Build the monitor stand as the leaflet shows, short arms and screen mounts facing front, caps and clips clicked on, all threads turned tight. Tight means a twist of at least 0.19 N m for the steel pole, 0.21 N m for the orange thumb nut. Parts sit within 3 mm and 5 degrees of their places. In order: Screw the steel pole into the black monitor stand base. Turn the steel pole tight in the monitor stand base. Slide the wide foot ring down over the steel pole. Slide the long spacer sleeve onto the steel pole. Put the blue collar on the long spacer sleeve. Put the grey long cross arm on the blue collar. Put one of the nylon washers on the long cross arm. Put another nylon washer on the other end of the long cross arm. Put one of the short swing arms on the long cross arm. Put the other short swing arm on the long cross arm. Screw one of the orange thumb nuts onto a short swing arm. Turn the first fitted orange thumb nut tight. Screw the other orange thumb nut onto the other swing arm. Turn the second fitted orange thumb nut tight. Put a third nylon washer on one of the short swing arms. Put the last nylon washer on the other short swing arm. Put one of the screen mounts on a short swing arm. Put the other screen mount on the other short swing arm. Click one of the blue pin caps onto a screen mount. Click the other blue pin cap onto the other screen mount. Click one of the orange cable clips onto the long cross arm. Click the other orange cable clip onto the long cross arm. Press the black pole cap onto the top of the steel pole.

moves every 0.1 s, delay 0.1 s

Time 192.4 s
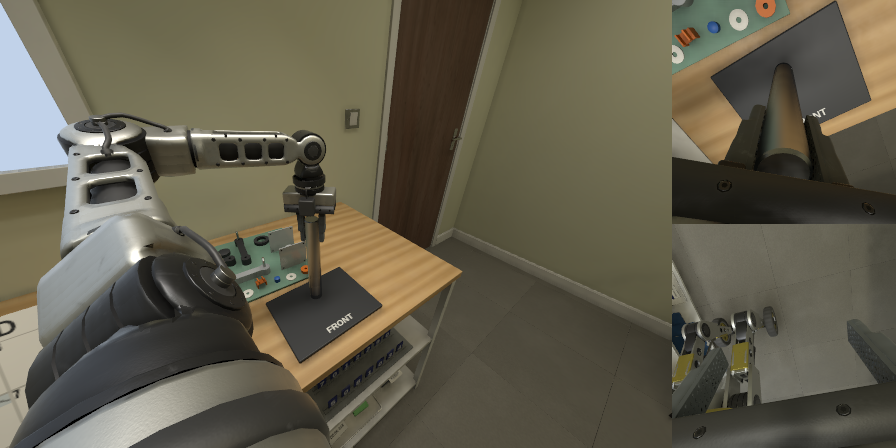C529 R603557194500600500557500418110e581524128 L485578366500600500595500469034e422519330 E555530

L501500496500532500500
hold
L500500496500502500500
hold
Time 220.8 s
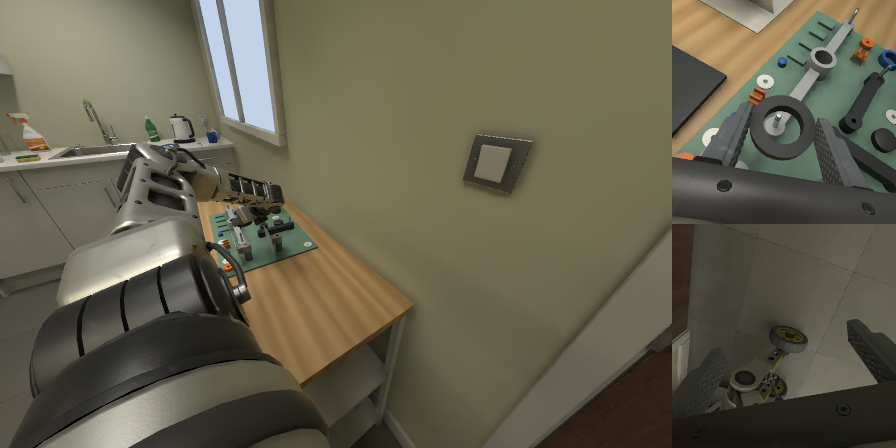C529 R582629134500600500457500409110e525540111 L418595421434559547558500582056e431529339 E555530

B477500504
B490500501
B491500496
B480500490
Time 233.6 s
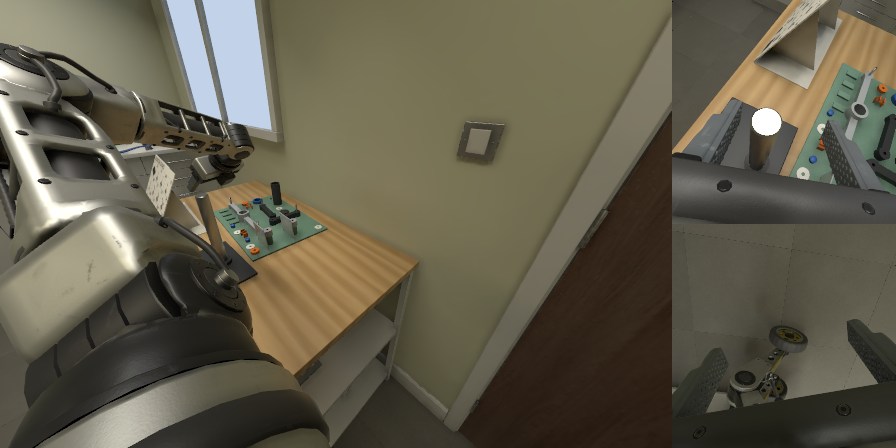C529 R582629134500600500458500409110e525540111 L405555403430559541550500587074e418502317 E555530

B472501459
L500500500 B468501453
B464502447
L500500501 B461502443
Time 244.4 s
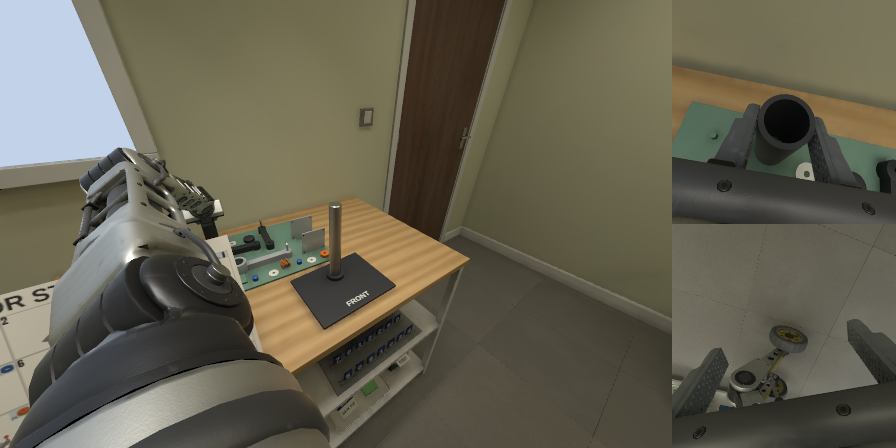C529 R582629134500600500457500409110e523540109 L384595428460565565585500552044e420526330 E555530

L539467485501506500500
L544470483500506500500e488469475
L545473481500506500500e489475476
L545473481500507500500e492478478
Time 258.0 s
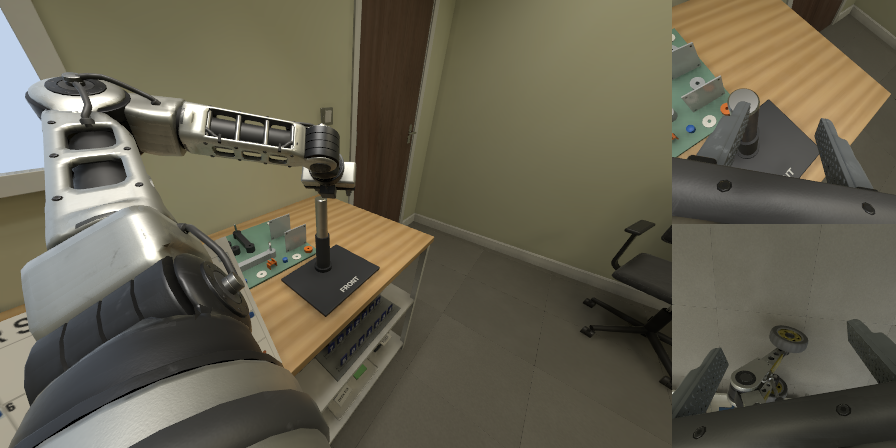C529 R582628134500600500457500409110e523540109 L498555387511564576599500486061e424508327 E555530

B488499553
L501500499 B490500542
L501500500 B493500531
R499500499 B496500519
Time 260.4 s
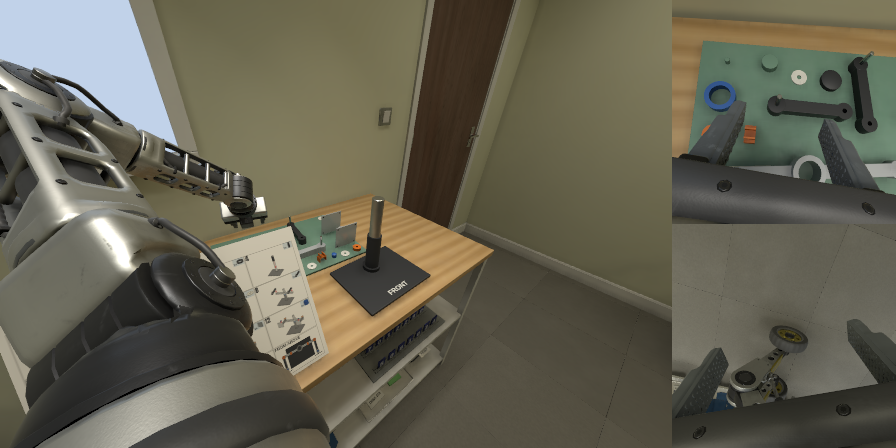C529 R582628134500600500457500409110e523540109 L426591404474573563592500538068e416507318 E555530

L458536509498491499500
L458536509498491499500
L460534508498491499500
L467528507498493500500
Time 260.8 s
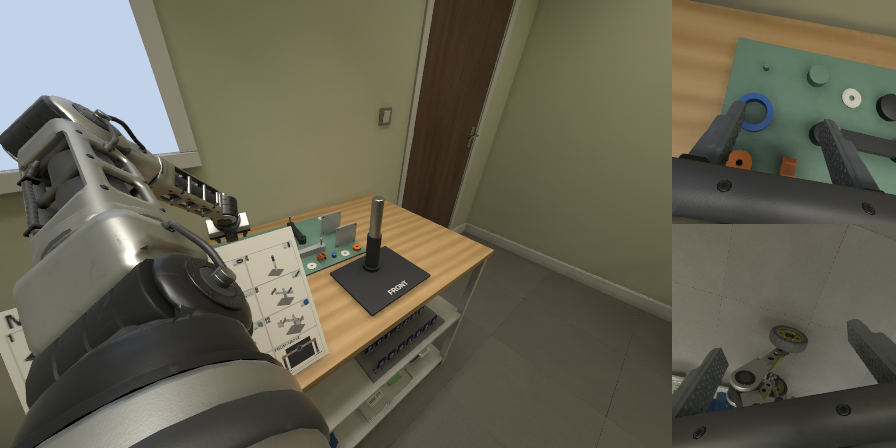C529 R582628134500600500457500409110e523540109 L408607408467576556586500551068e418516325 E555530

L476520505499495500500
L488510502
L497503500500499500500
hold
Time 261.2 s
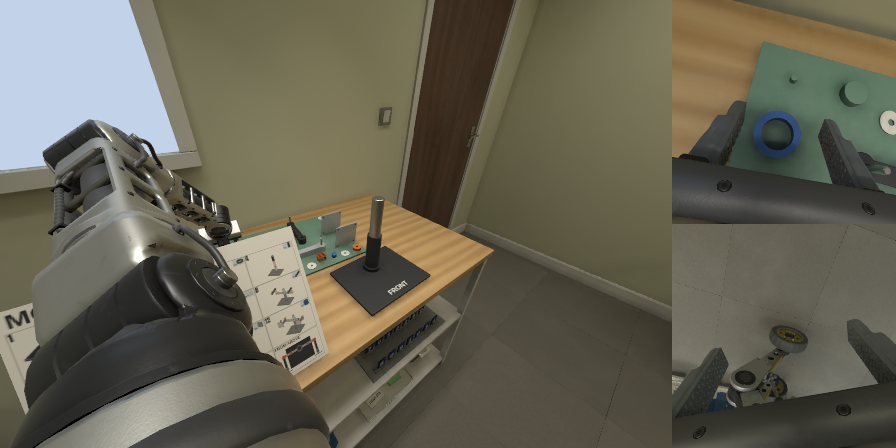C529 R582628134500600500457500409110e523540109 L401613409465576554584500555068e419520328 E555530

hold
L501510500
L501519500
L501521500
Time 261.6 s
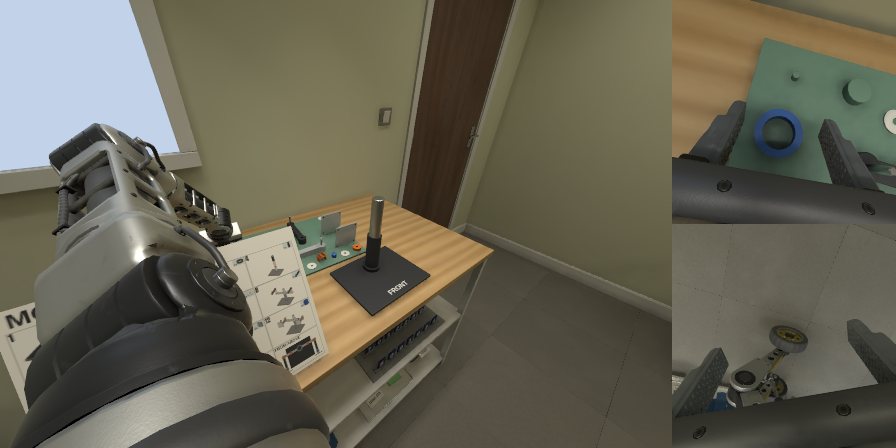C529 R582628134500600500457500409110e523540109 L402617409465576554584500555068e420523330 E555530

L501517500
L500514500
L500512499
L500507499
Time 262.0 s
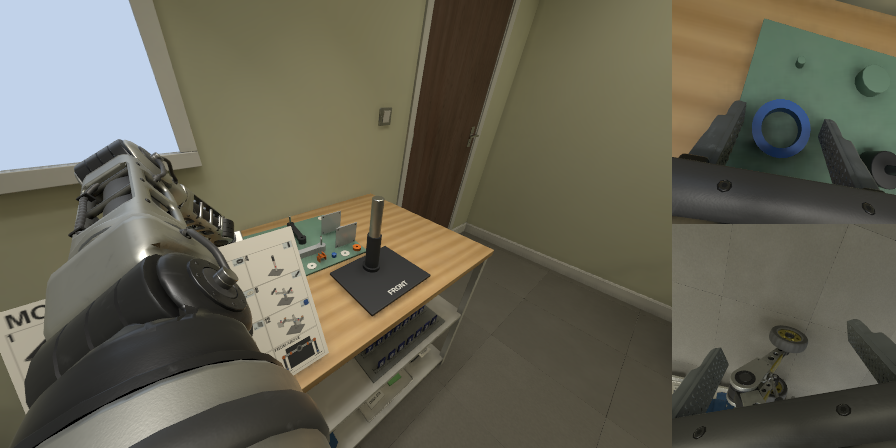C529 R582628134500600500457500409110e523540109 L402624409465576554584500555068e422528332 E555530

hold
hold
L500499501500500500460
L500499501500500500460
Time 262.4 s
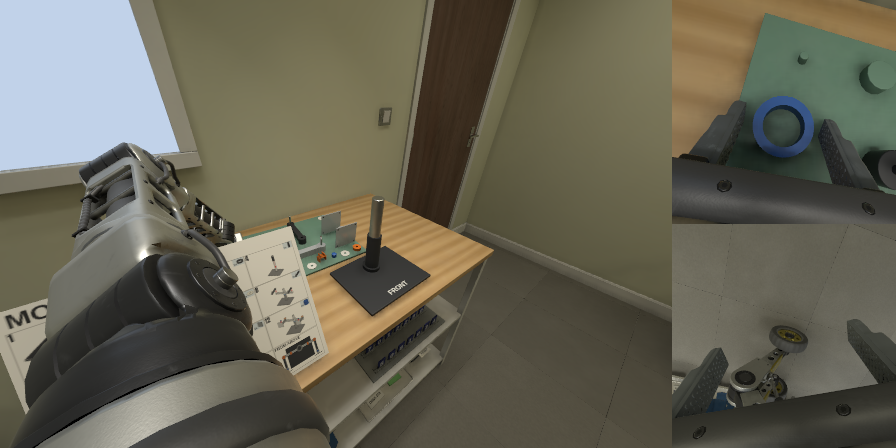C529 R582628134500600500457500409110e523540109 L402624409465576554584500555066e422528332 E555530

L500500500500500500460
L500500499500500500490
L500500500500500500490
L500500500500500500490
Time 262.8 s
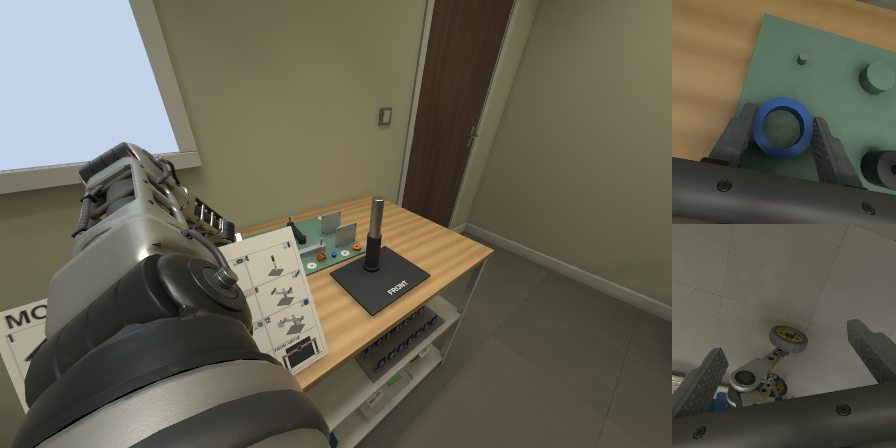C529 R582628134500600500457500409110e523540109 L402624409465576554584500555050e422528332 E555530

L500498500
L500485500
L502470499
L512460496499502500500e489473483
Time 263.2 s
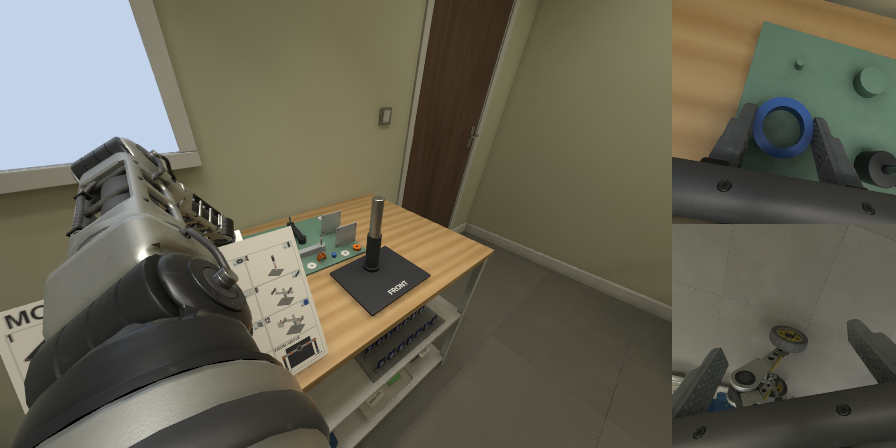C529 R582628134500600500457500409110e523540109 L402617409465576554584500555050e420523330 E555530

L524457493499504500500
L534460489500506500500
L541465487500507500500
L544468487500507499500
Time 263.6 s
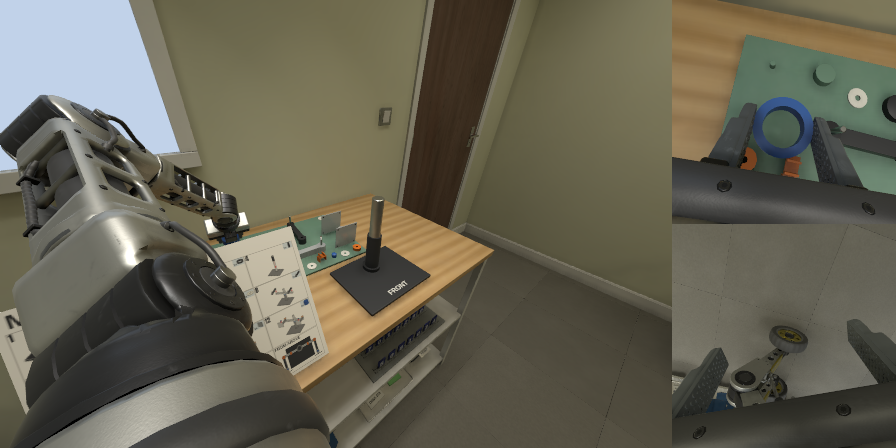C529 R582628134500600500457500409110e523540110 L416600405469576556588500548050e417511321 E555530

L544469487500507499500
L544468487500507500500
L544468486500507500500
L545470486500508500500e499490491
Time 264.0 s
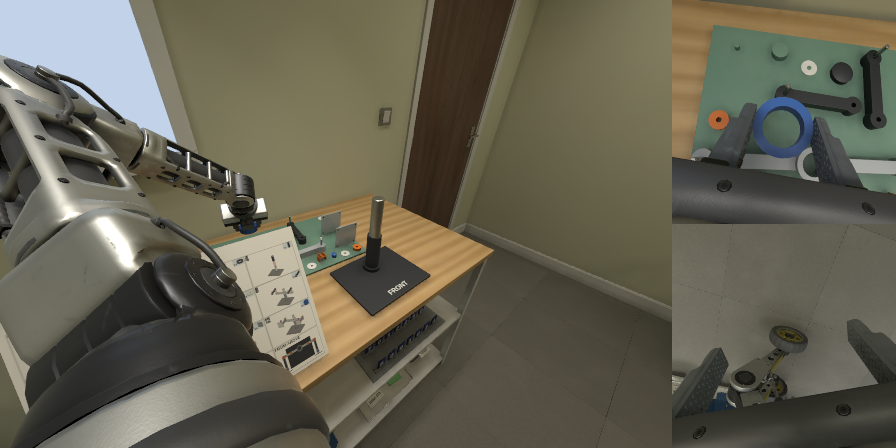C529 R582628134500600500457500409110e523540109 L433587399475576559592500539050e416505317 E555530

L546472486500508500500
L547473486500508499500
L548474485500508499500
L549476485500508500500
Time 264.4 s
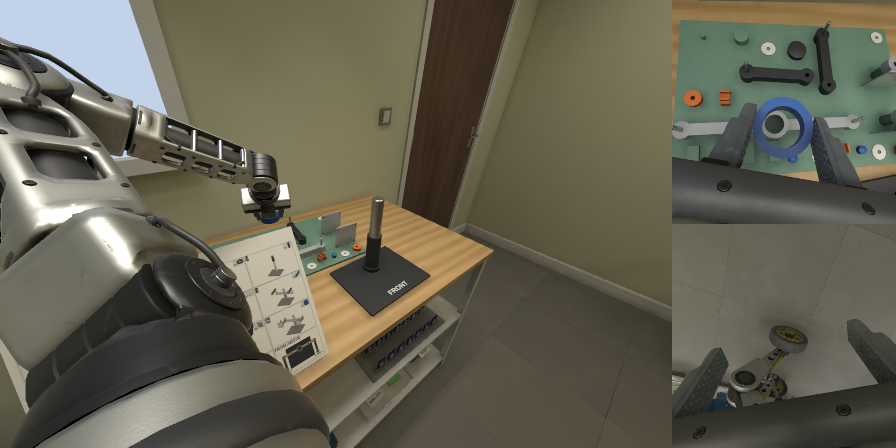C529 R582629134500600500457500409110e523540109 L457573392483576562597500526050e417500314 E555530

L549478485499508500500
L550480485499508500500
L551482484500509500500
L553485484500509499500
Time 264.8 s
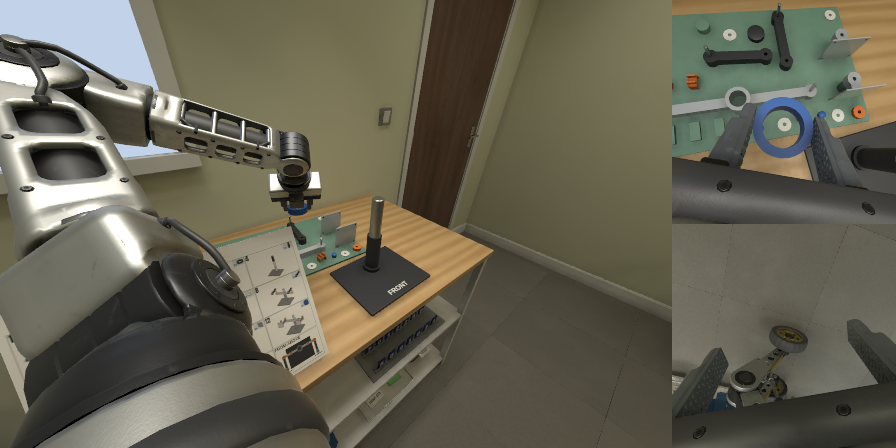C529 R582629134500600500457500409110e523540109 L479564384491577564599501513050e421502320 E555530

L553488484500509499500
L552489484500509500500
L551488484501508500500
L551488484501508499500
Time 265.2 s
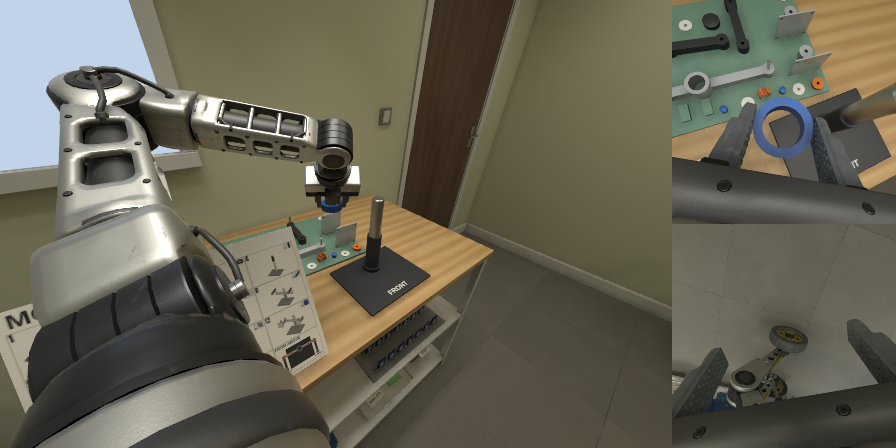C529 R582629134500600500457500409110e523540109 L502559377499577564600501501050e432506332 E555530

L551488484500509499500
L545490486500508499500
L535493490500506499500
L520495495500504499500
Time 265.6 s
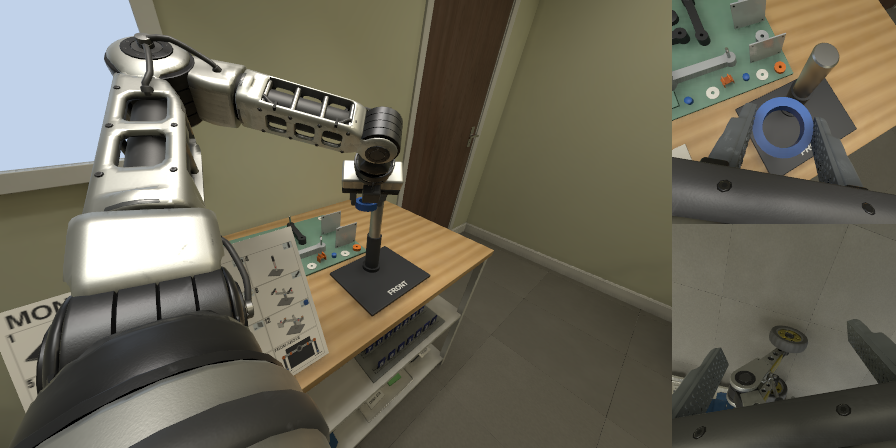C529 R582629134500600500457500409110e523540109 L520555371506577564600501490050e447496333 E555530

hold
hold
L500500500
B501500500
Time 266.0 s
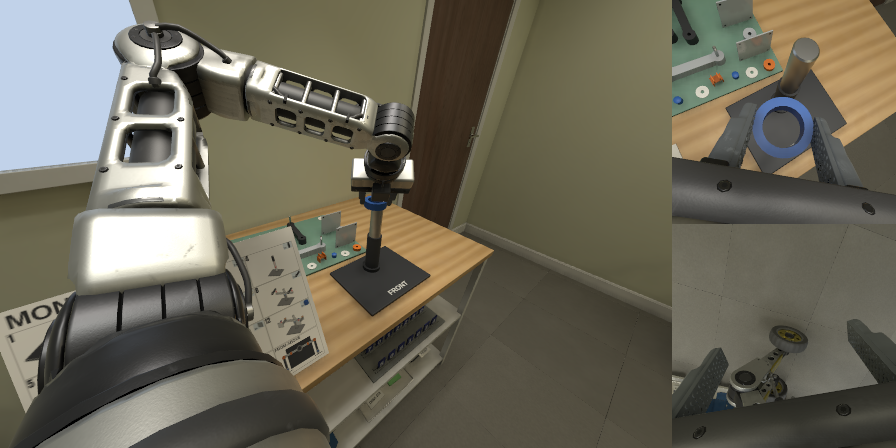C529 R582629134500600500457500409110e523540109 L522554370507577564599500489050e448495333 E555530

B508500499
B522500499
L501501501 B538500499
B548500498
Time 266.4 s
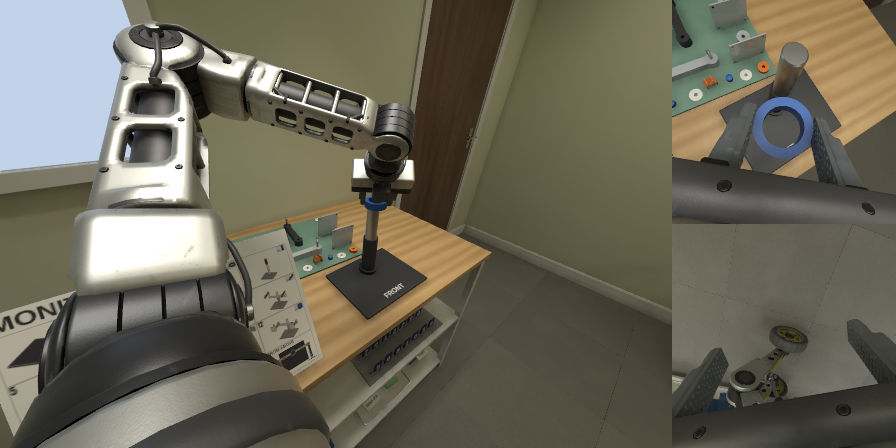C529 R582629134500600500457500410110e522540109 L522554370508576564599500488050e447495332 E555530

B550500497
B546500498
B535500499
B519500499
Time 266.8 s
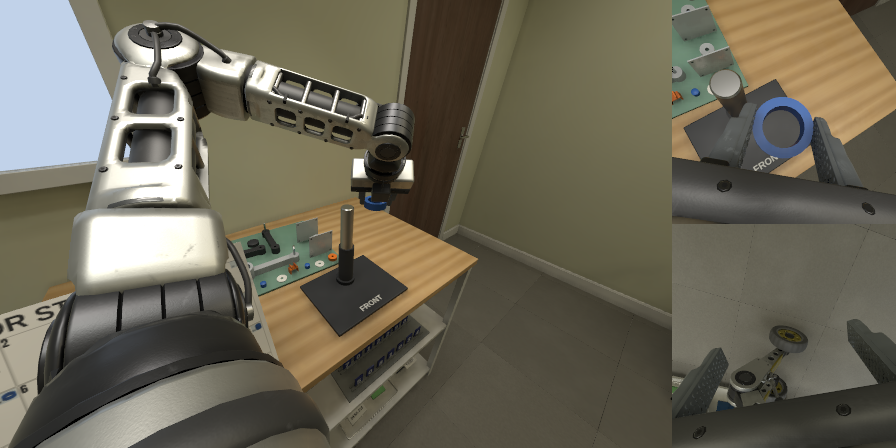C529 R582629133500600500458499409110e522540109 L522555370507577564599500489050e447495333 E555530

hold
hold
hold
hold
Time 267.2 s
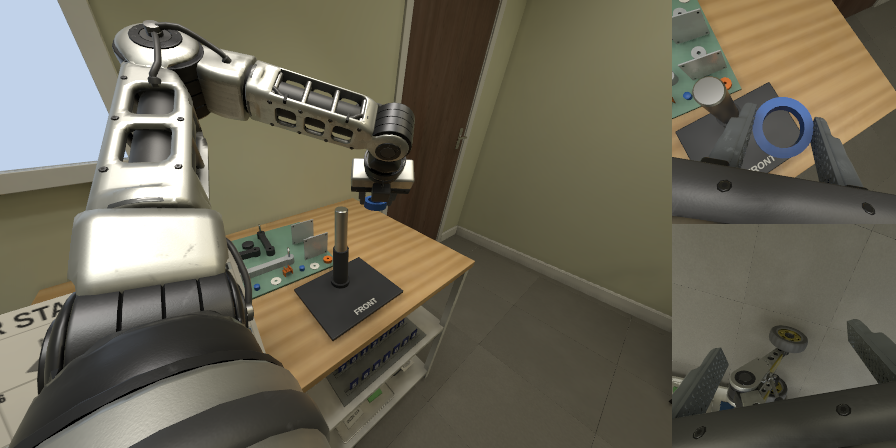C529 R582629134500600500457500410110e523540110 L522554370507577564599500489050e448495333 E555530

hold
hold
L490500505
L480501510
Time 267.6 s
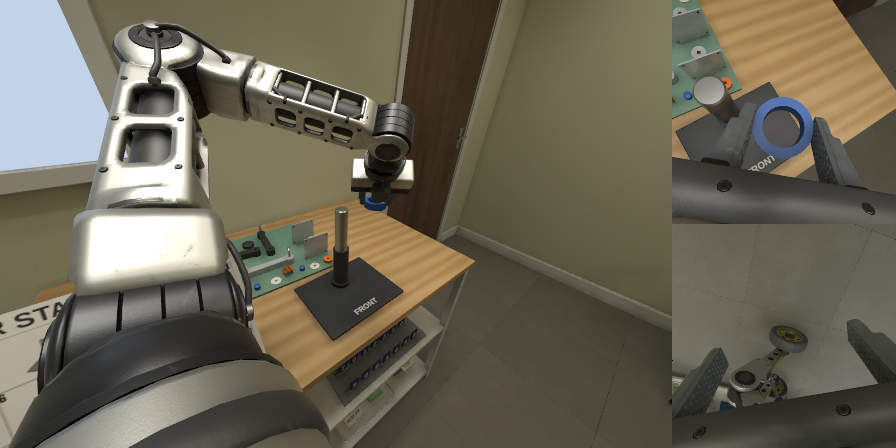C529 R582629134500600500457500409110e523540110 L520554371507577564599500489050e446496333 E555530

L473501513
L470502514
L470503514
L472504514
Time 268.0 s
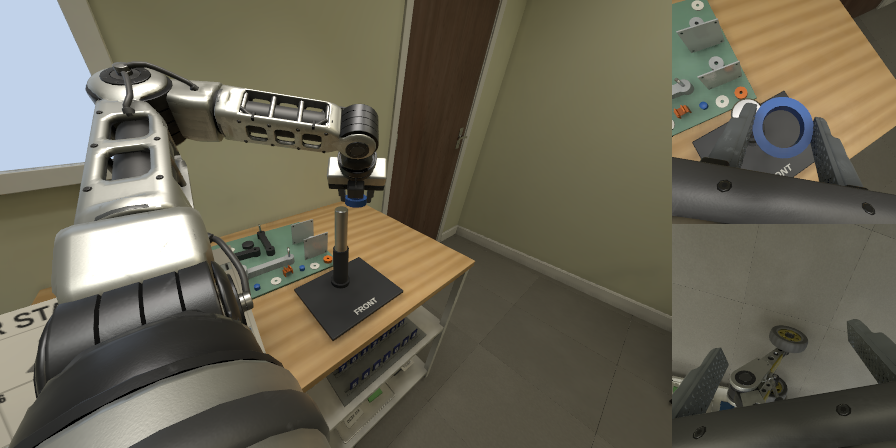C529 R582629134500600500457500409110e523540109 L508555377508577564599500488050e432508333 E555530

L482507509
L492509504
L497508501
L499508500
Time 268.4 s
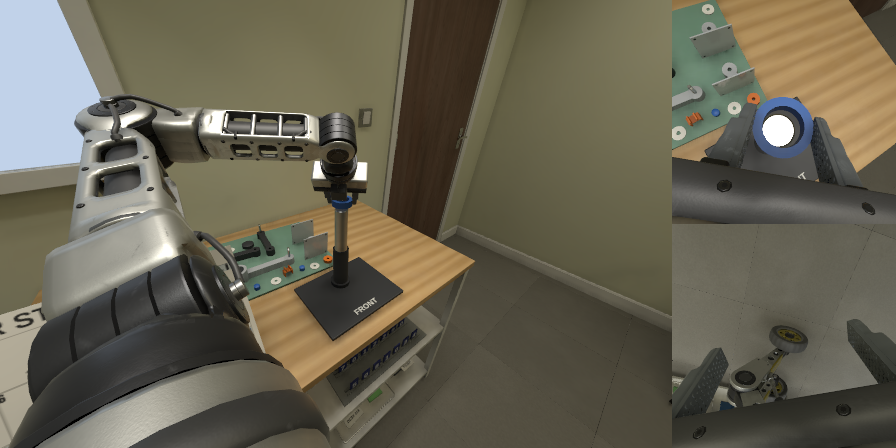C529 R582629134500600500457500409110e523540109 L503559380507577564599500489050e428514333 E555530

L500508500
L500508500
L500507500
L500508500
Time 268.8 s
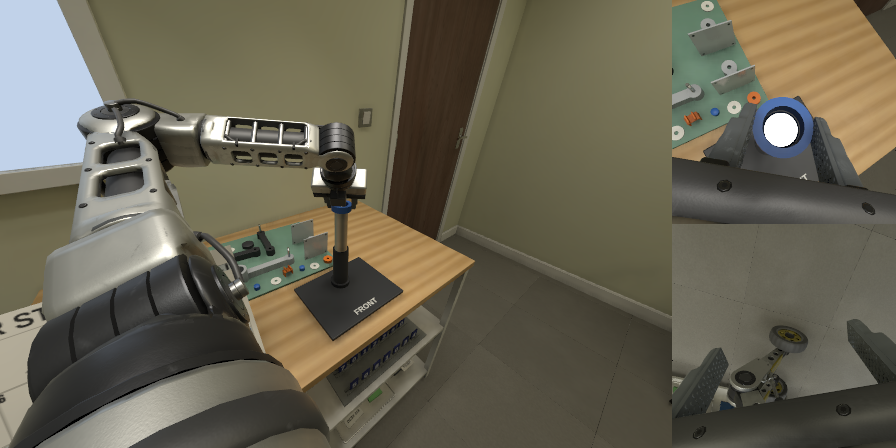C529 R582629134500600500457500409110e523540110 L503562380507577564599500489049e428515333 E555530

L500505500
L500501500
hold
hold
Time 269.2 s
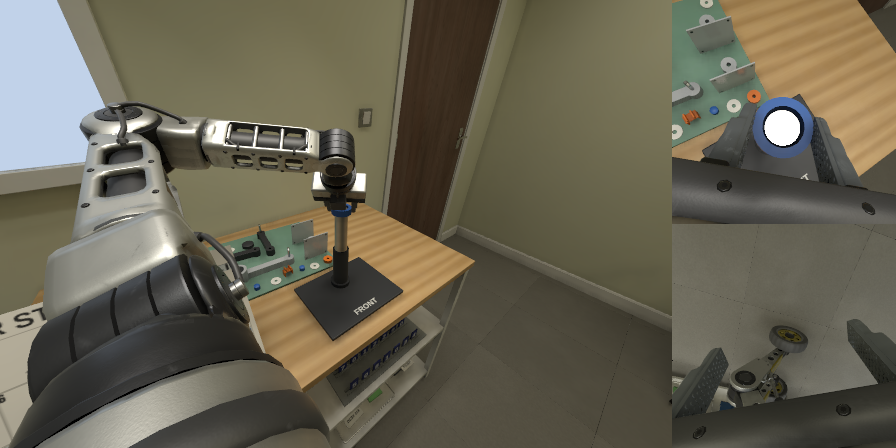C529 R582629134500600500457500409110e523540109 L503563380507577564599500489049e428515333 E555530

L500509500
L500519500
L500525500
L500527500
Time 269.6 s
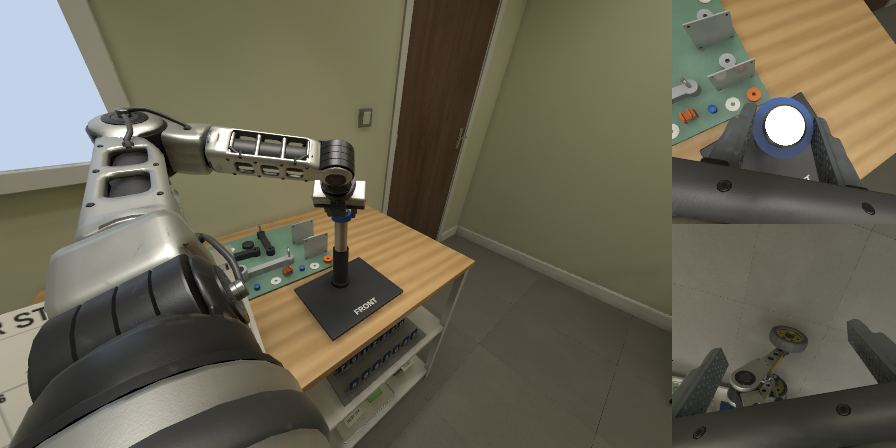C529 R582629134500600500457500409110e523540109 L503570380507577564599500489049e428518334 E555530

L500528500
L500528500
L500527500
L500526500
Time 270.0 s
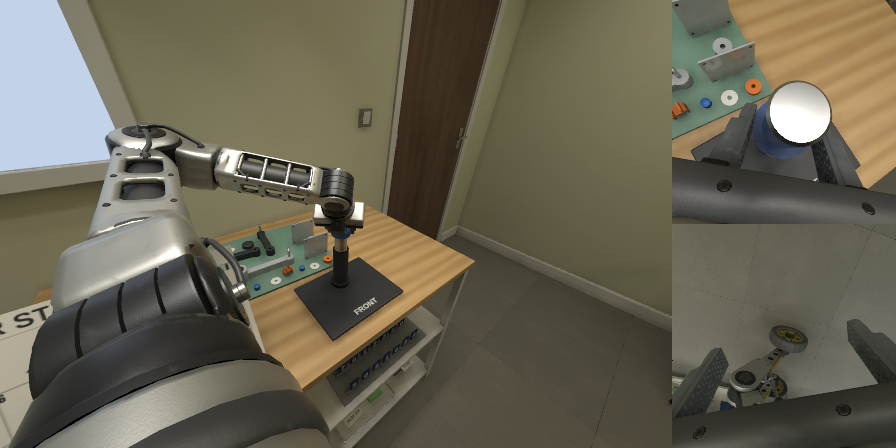C529 R582629134500600500457500409110e523540109 L503582380507577564599500489049e429523336 E555530

L500522500
L500516500
L500511500
L500509499
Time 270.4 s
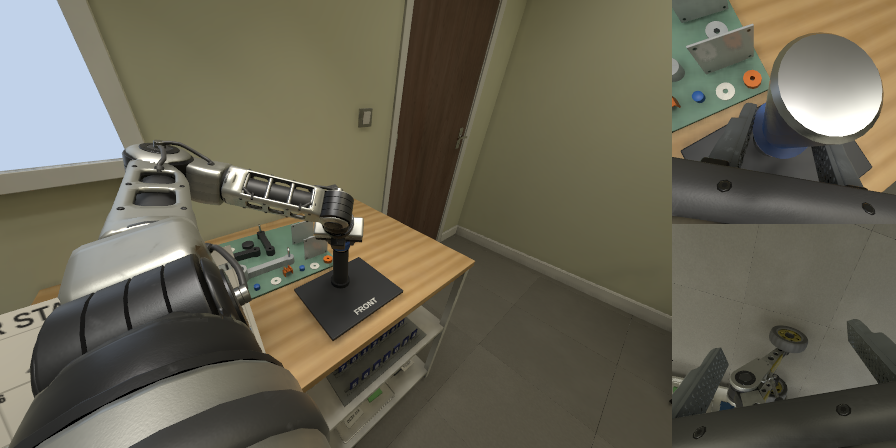C529 R582629134500600500457500409110e523540109 L503590380507577564599500489049e430529338 E555530

hold
L500501500
hold
hold
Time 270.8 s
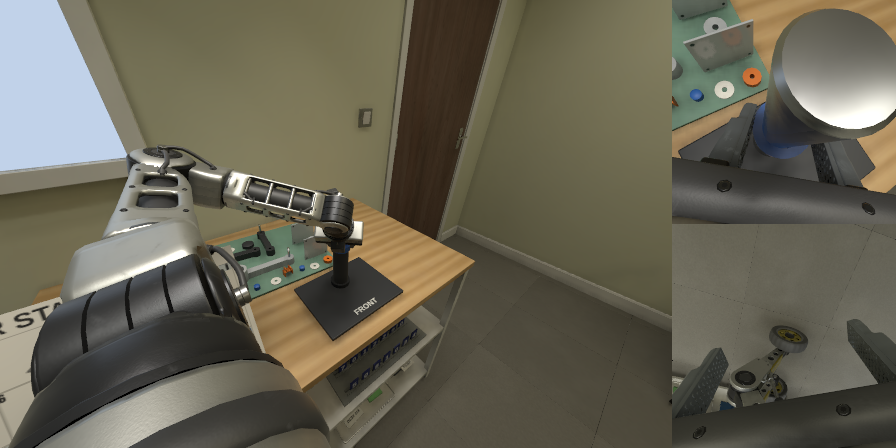C529 R582629134500600500457500409110e523540110 L503591380507576564599500489049e430530338 E555530

L500501500499500500518
hold
hold
hold
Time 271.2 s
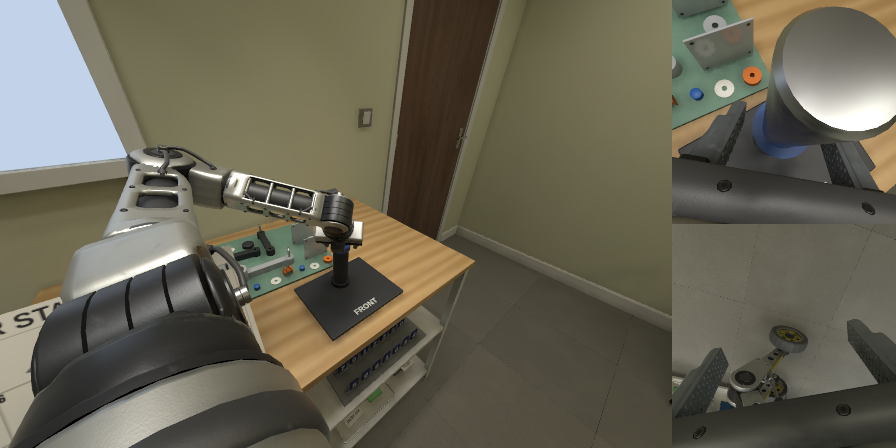C529 R582629134500600500457500409110e523540109 L503592380507577564599500489067e430530338 E555530

hold
hold
L500492500
L500478500
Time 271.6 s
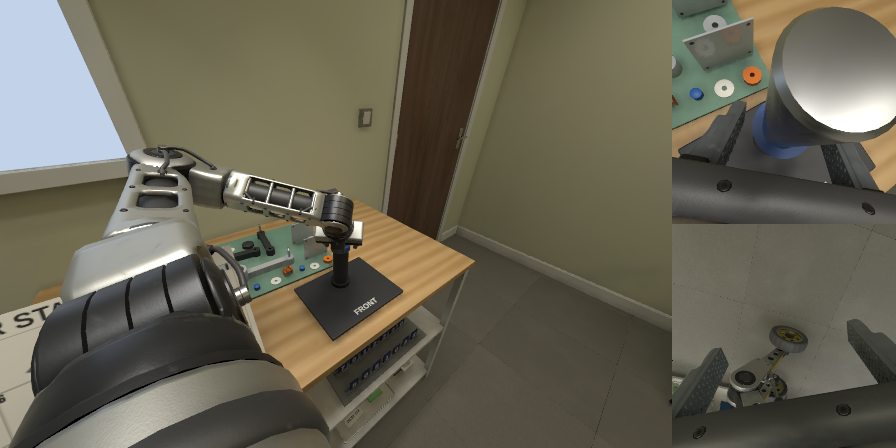C529 R582629134500600500457500409110e523540109 L503591380507577563599500489067e430530338 E555530

L500464500
L500453500
L500447500
L499446500500499500500e496483492
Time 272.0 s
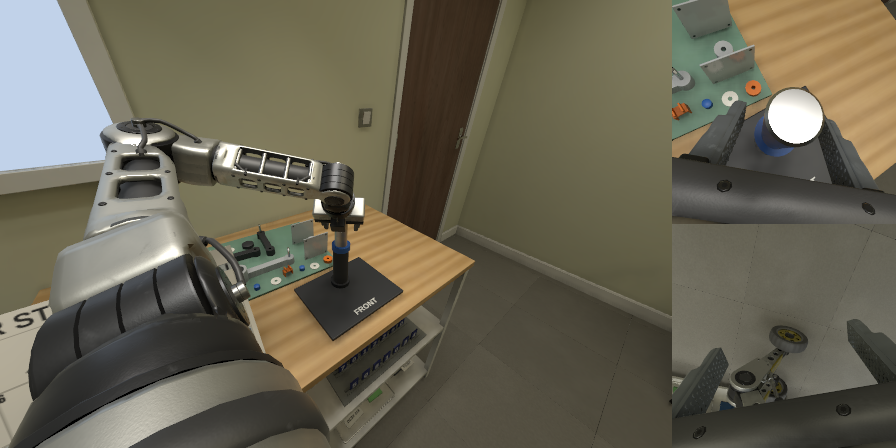C529 R582629134500600500457500409110e523540109 L503574380507577564599500489067e429520335 E555530

L490454501498493500500
L476467502494482500500
L465481501492474500500
L460495500491471499500
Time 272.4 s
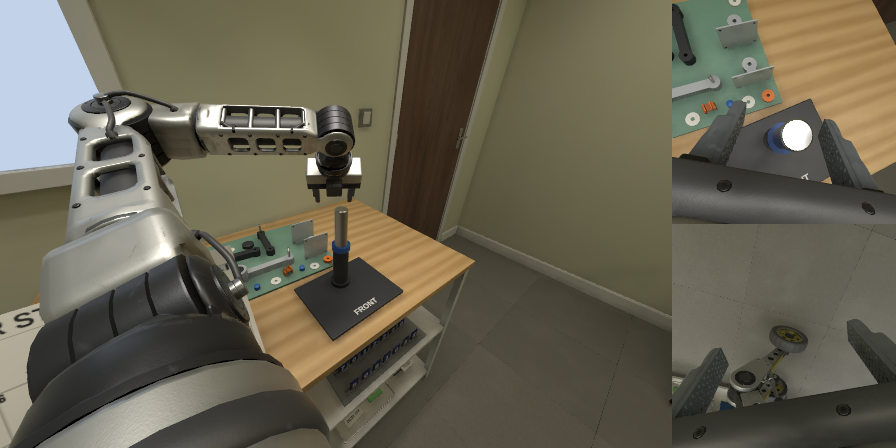C529 R582629134500600500457500409110e523540110 L493555380493581558599500513067e427511331 E555530

L459506500491469498500
L459515500491469497500
L460523500492469496500
L461529499492469495500
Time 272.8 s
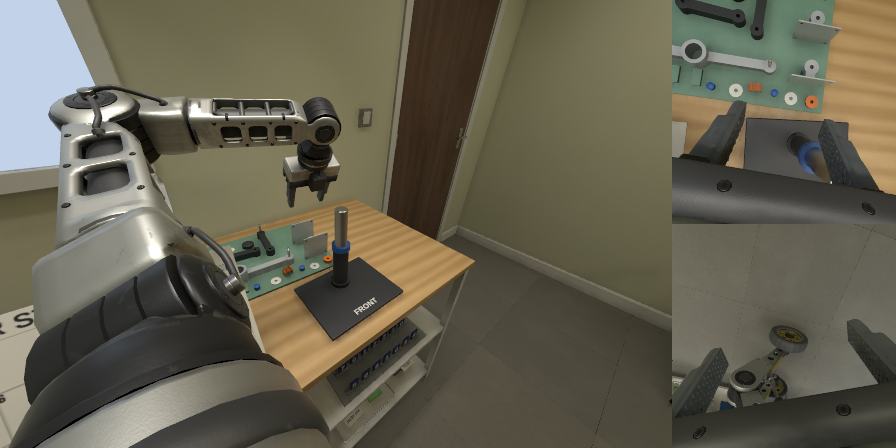C529 R582629134500600500457500409110e523540109 L475561380474589538582500557067e424512329 E555530

L462532499493469494500
L462533499494469493500
L463533499495470492500
L464533500496470492500
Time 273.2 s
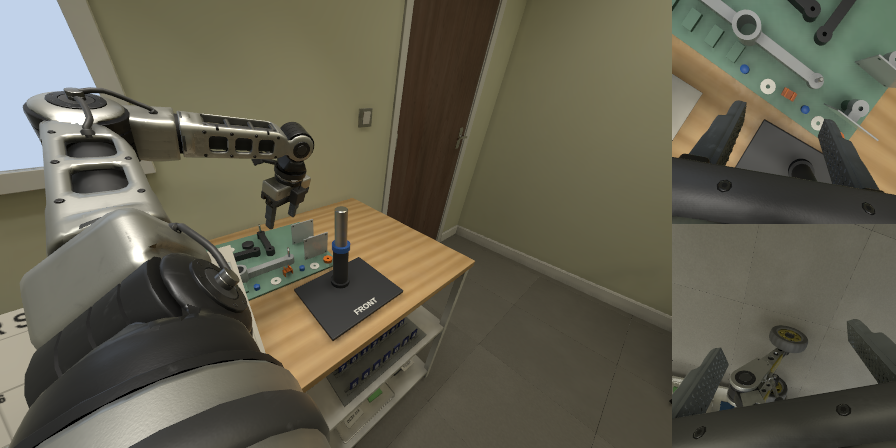C529 R582629134500600500457500409110e523540109 L460574380471594518552500585067e421511326 E555530

L464533500497469492500
L464533500498469491500
L465532501499470490500
L465532502500470491500
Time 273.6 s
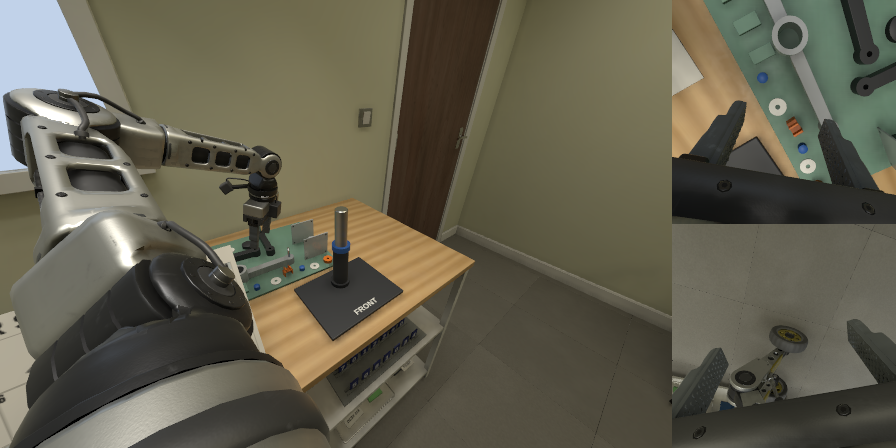C529 R582629134500600500457500409110e523540109 L443591380483598500501500600067e417512322 E555530

L465532502501470491500
L466531502502471491500
L470527503503474493500
L477521503503479495500
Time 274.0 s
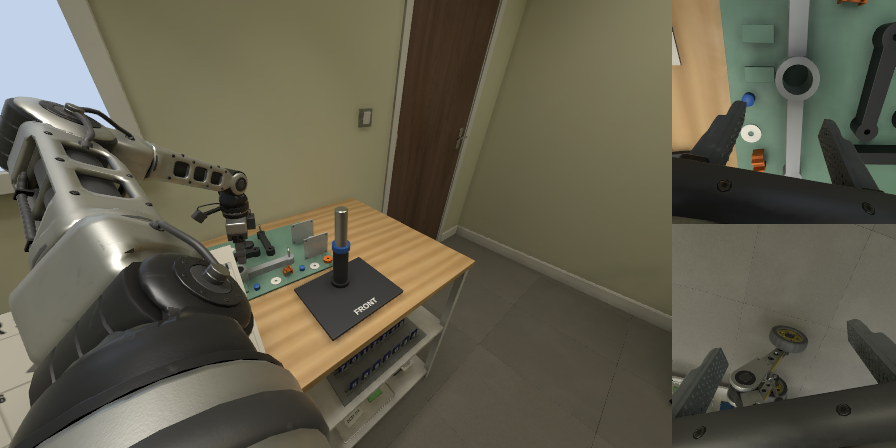C529 R582629134500600500457500409110e523540109 L428604381496600498458500591067e415515321 E555530

L485514501502487496500
L493506500501495498500
hold
hold
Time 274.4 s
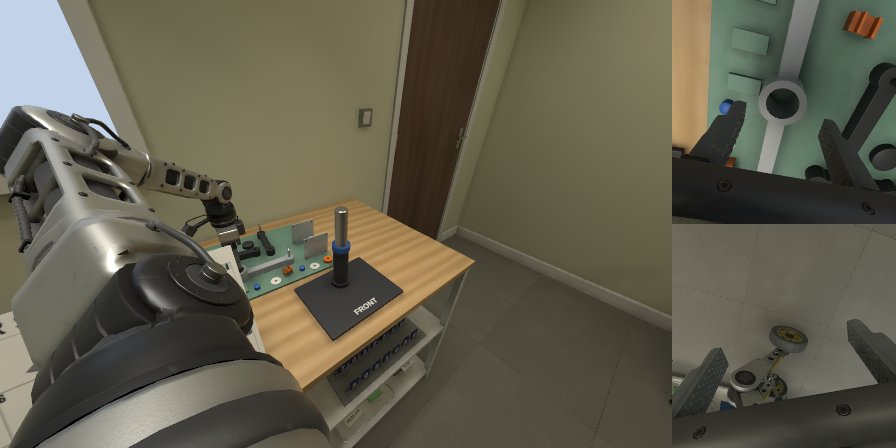C529 R582629134500600500457500409110e523540109 L424608382500600500447500585067e414516321 E555530

hold
hold
hold
L500500499
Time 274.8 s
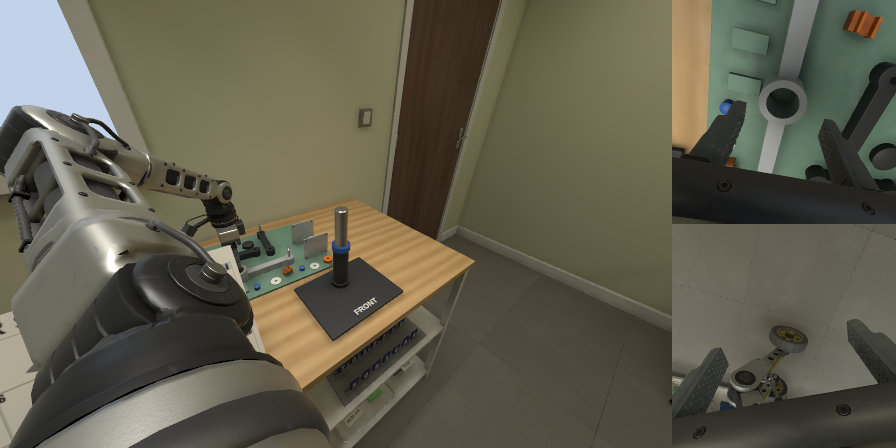C529 R582629134500600500457500409110e523540109 L424608382500600500448500585067e414516321 E555530

hold
hold
hold
L500510500
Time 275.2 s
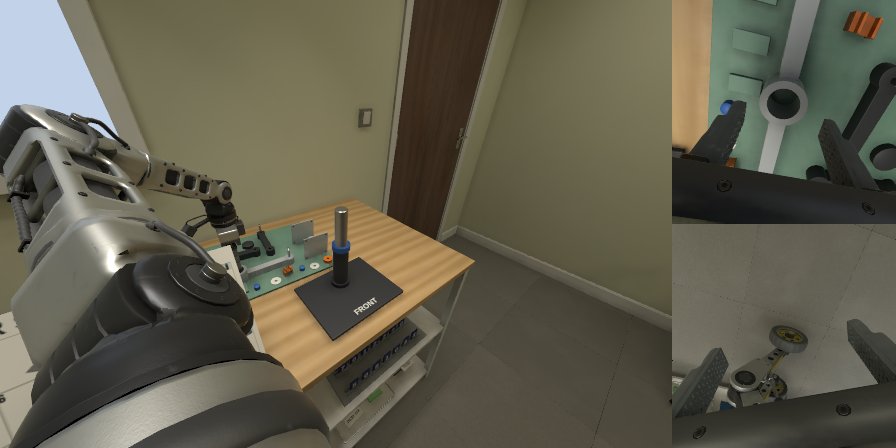C529 R582629134500600500457500409110e523540109 L424608381500600500448500585067e414516321 E555530

L500519499
L501521500
L500517500
L500514500
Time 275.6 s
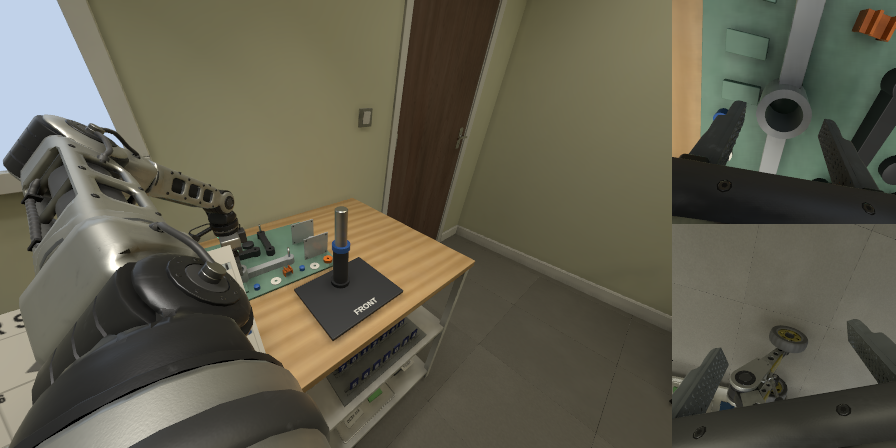C529 R582629134500600500457500409110e523540109 L424616381500600500448500585067e415519323 E555530

L500511500
L500507500
hold
L500500500
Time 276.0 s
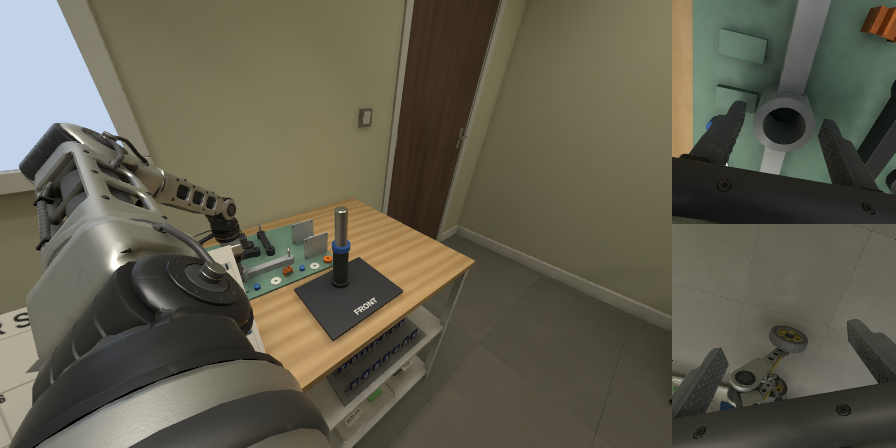C529 R582629134500600500457500409110e523540109 L424619381500600500448500585067e416521325 E555530

hold
L500500500500500500460
L500500500500500500460
L500500500500500500460
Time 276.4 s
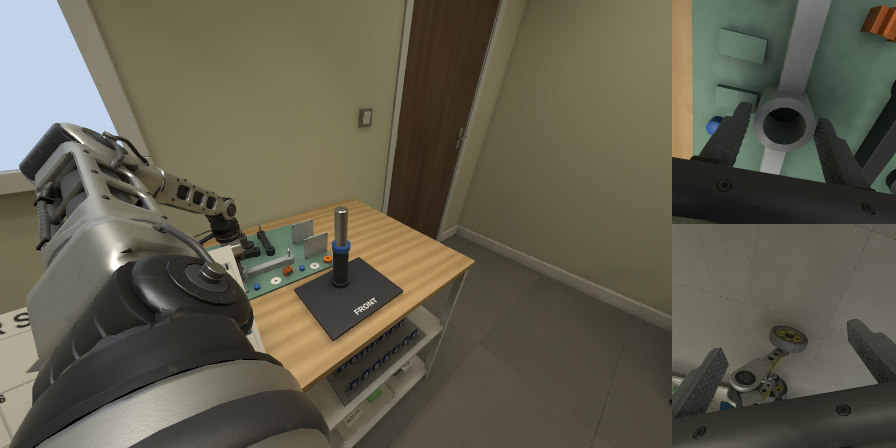C529 R582629134500600500457500409110e523540109 L424619381500600500448500585051e416521325 E555530

L500500500500500500490
L500500500500500500490
L500500500500500500490
L500497500
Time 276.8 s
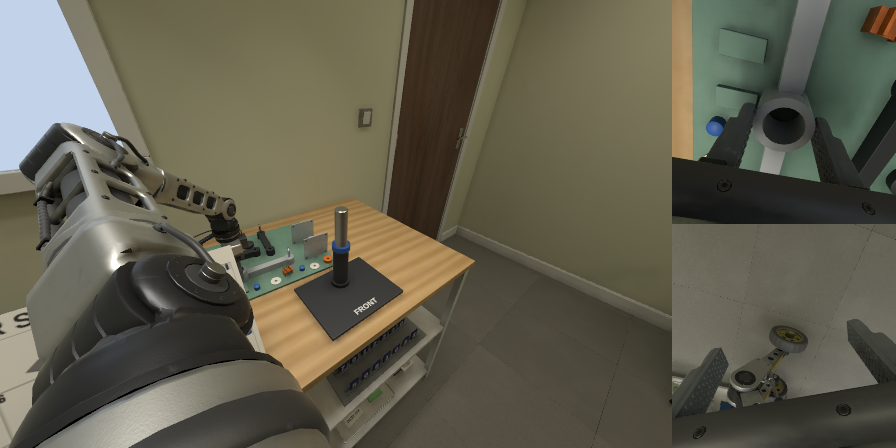C529 R582629134500600500457500409110e523540109 L424619381500600500448500585051e416521325 E555530

L500485500
L500469500
L500455500
L501446500
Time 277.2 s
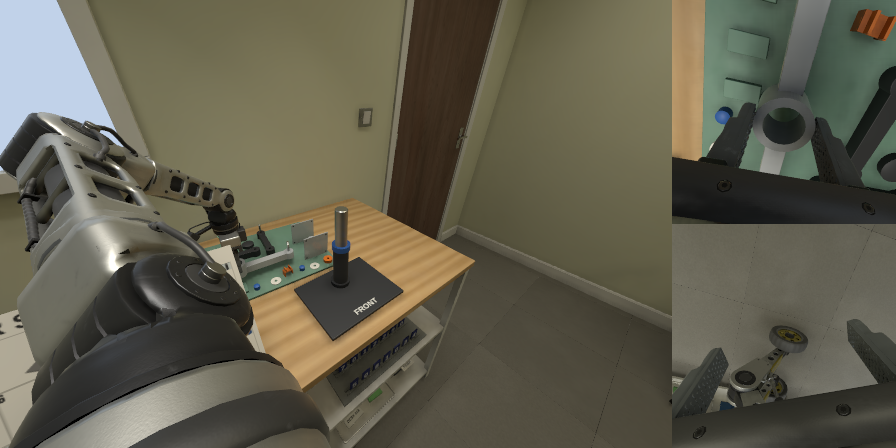C529 R582628134500600500457500409110e523540109 L424611381500600500448500585051e414518322 E555530

L506445499500499500500
L513447498
L525454498e504481492
L536461496
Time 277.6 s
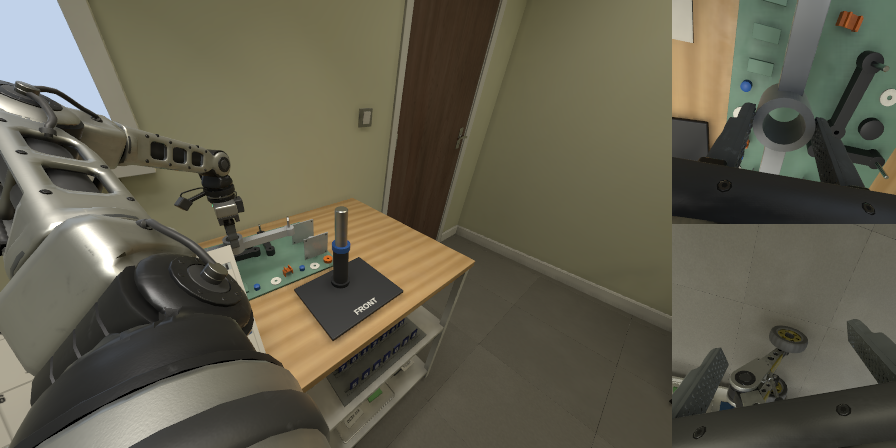C529 R582628134500600500457500409110e523540109 L430585381500600500447500585051e413507315 E555530

L543465495500499500500
L544466495
L544466495500499499500
L544466496
